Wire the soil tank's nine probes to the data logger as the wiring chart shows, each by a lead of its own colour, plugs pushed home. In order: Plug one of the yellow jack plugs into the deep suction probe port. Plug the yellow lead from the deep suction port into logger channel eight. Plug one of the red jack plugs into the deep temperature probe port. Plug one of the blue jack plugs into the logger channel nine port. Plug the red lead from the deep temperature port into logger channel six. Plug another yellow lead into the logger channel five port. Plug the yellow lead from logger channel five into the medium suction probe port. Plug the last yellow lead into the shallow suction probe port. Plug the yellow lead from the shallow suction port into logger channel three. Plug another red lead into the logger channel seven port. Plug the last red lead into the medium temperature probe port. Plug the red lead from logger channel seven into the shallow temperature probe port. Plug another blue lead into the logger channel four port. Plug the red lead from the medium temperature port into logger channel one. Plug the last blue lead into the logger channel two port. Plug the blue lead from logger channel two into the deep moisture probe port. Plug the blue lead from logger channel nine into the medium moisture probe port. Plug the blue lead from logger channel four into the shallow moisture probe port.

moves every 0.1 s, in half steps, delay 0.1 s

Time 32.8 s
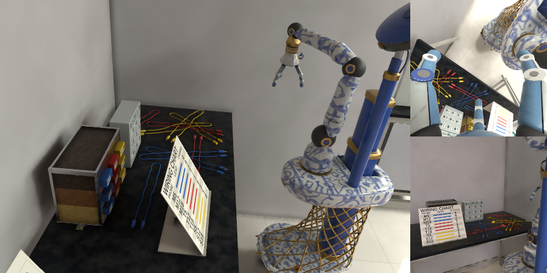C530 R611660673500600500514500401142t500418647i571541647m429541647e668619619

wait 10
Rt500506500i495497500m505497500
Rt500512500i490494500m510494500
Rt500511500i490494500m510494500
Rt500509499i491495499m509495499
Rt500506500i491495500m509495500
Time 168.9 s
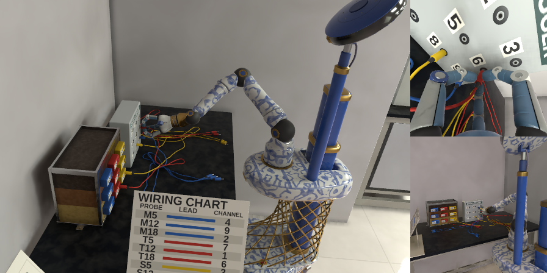C530 R440721640406534506489453588012t500489633i514508634m487507633e558660675

Rt500508493i483490488m517490488
Rt500509492i481489486m518489486
R494502502t500511491i480489484m518490485
R486502502t500512490i478488482m520490484
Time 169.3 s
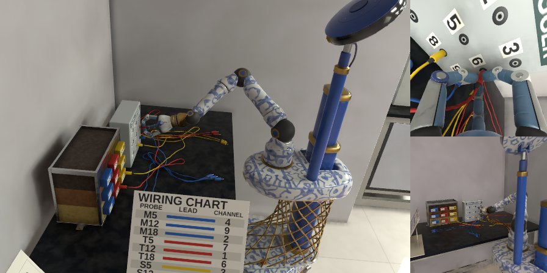C530 R440721640406533506489453588009t500490632i513507633m489506632e557660675

R480504502t500513489i477487480m522489482
R476506500t500513490
R472506500i478488482
R468506502m522489482
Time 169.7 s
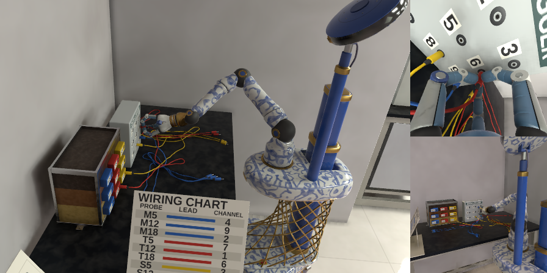C530 R439721641406533506489453588009t500490630i513507631m488505631e557660674

R470504502
R466504502
R468506502
Rt500511493i485491491m519493487
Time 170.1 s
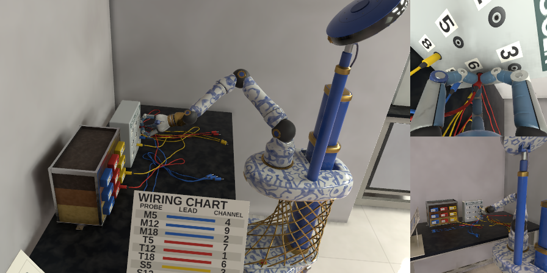C530 R436721641406533506489453588008t500489630i511506627m486503631e555661673

R484506502t500504498i495497499m508498497
R494506500t500499500i500500501m501500500
R502508500t500499500i501501501m500501500
R506506500t500498500i502501501m500501500
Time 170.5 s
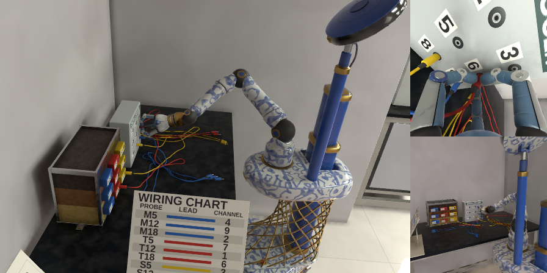C530 R436721641406533506489453588010t500489630i511506627m485503632e556660673

R506504500t500498500i502501501m499501500
Rt500496500i503501501m497502500
Ri502501500
Rt500497500i502501500m498502500
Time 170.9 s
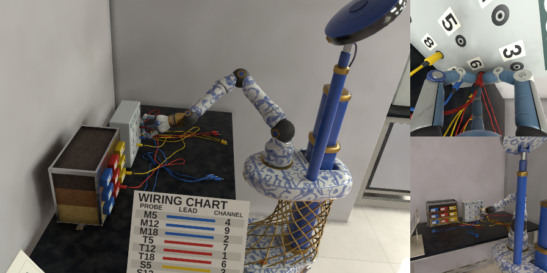C530 R437721641406534506489453588015t500486630i514508629m484505632e556660674

Rt500497501i501501502m499503500
Rt500497502i501501503m499503501
R508496500t500493502i505503503m496505501
R520492500i505503502
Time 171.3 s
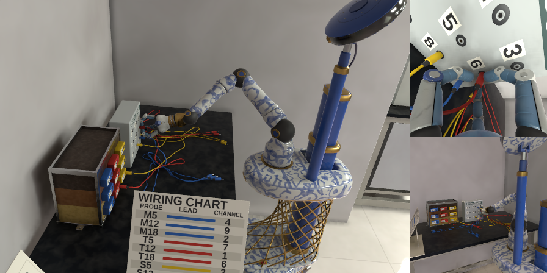C530 R437721641406534506489453588022t500482631i516509631m482508632e556660674

R530490500t500495500i505503501m497503500
R534488498t500492501i508504501m493505500
R536486498t500491501i508505501m492505501
R538486498m494504501
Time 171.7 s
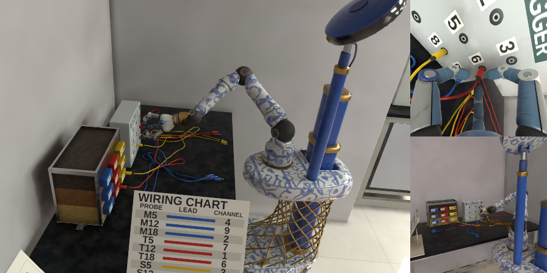C530 R443719640406534506489453588036t500474633i522513633m478512633e560657674

R538486498i503502501
R532488498
R524492498
hold
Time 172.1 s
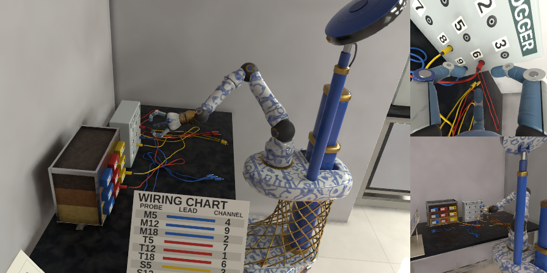C530 R451716640406534506489453588049t500467633i528516634m472516633e566652675

R502498500
hold
hold
R514500514500504490500t500506499i496497499m505497499
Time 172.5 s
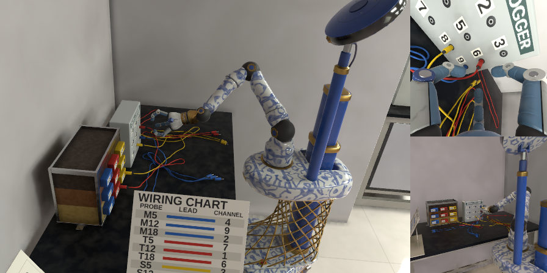C530 R452716640406534506489453588050t500467633i528517634m472516633e567651675

R532500530500508480500t500512499i491494499m510495499
R550500546498510468500t500511499i491495499m509495499e552428454
R558502556496514460500i495497499m505497500e557416428
R550500548496512466500t500504500i495497500m504497500e545426420
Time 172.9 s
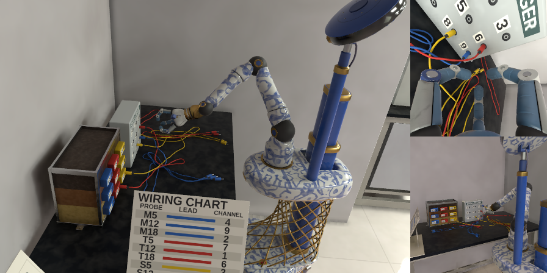C530 R461717647414549510486457589030t500478632i520512633m480512633e573642669

R538498534496508474500t500503498i494497497m505497497e529444424
R532502530498508478500t500499500i498499500m502499500
R530500528498508480500t500501499i496498498m504498498
R530498528498508480500t500506497i490494494m510494494e507468426
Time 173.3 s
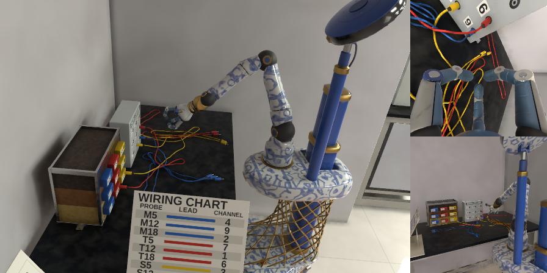C530 R470718655426566514484462591022t500480632i516509632m484509632e581628651

R528498532496508480500t500501500i498499499m502499499e510482456
R530504532496508480500t500499502i504502503m496502503e514498506
R534514532496508478500e516510542
R536514534494510476500e516514552
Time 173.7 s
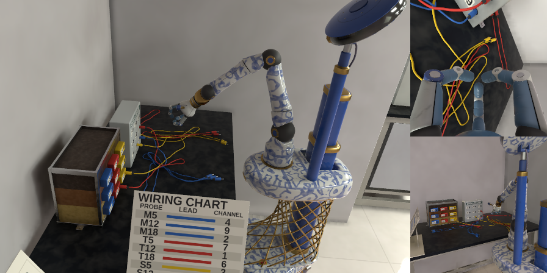C530 R477719661437576516484468593019t500482632i515509632m485509632e584626649

R538514538494510472500
R554524552492512462500
R570536568486516454500
R577544573484518452500
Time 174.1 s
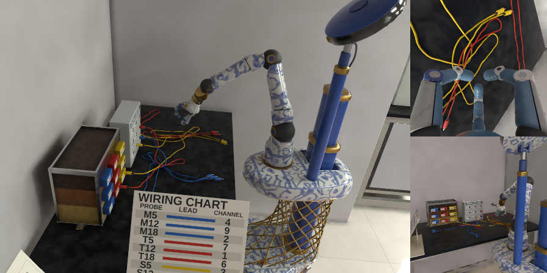C530 R490724671460591513485479597022t500481632i517509633m484509633e587631661

R575548571484518452500
R568546566484516456500
R558542560486514462500
R544532546490512470500
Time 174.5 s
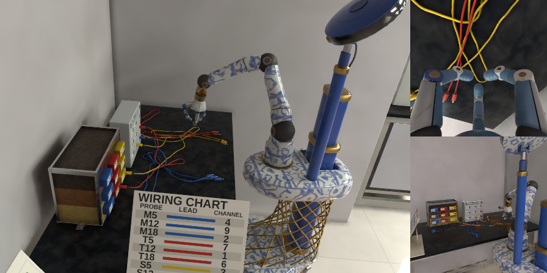C530 R505734684490599503491496600022t500481632i517509633m484509633e585639673

R532522532494508478500
R518512516498504488500
R506504504
hold
